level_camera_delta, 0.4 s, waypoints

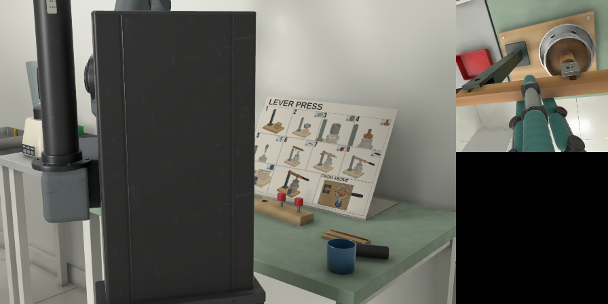R -216 187 1643, -14 97 22, 97 18 -19, 25. Base. Camera 484, 0 22 98, 100 0 0

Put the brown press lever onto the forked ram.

R501510502494499505491 B500500500
